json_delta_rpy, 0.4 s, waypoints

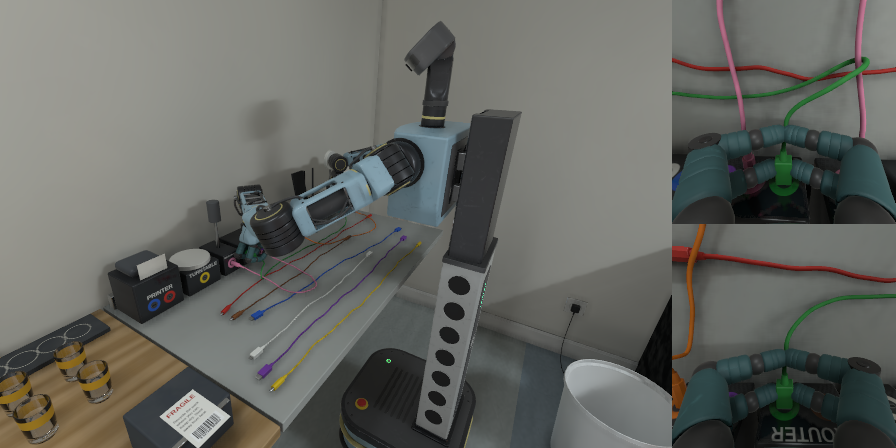R 463 -221 21, -2 0 -100, -2 100 0, 0, tips 19 -4 108, 19 6 108, -19 13 107, -19 -12 107. L 469 258 19, 2 -6 -100, 3 100 -6, 0, tips 19 5 108, 19 -5 108, -19 -13 107, -19 12 107. Base. Camera -230 947 566, 47 -79 -40, -85 -52 2

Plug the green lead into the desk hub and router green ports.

{"right": {"position": {"x": 11.1, "y": -0.3, "z": 0.4}, "rotation": {"roll": 0.0, "pitch": 0.2, "yaw": -0.1}, "thumb": {"thumb_x": 0.0, "thumb_y": 14.7, "thumb_z": -13.5}, "index": {"index_x": 0.0, "index_y": -21.8, "index_z": -23.6}, "middle": {"middle_x": 0.0, "middle_y": -20.1, "middle_z": -20.4}, "ring": {"ring_x": 0.0, "ring_y": 20.2, "ring_z": -20.5}}, "left": {"position": {"x": 8.9, "y": -0.4, "z": 0.4}, "rotation": {"roll": 0.0, "pitch": 0.0, "yaw": 0.1}, "thumb": {"thumb_x": 0.0, "thumb_y": -14.4, "thumb_z": -14.2}, "index": {"index_x": 0.0, "index_y": 20.6, "index_z": -22.9}, "middle": {"middle_x": 0.0, "middle_y": 20.2, "middle_z": -20.4}, "ring": {"ring_x": 0.0, "ring_y": -20.2, "ring_z": -20.2}}, "base": {"forward": 0.1, "left": 0.0, "turn_left": 0.0}}
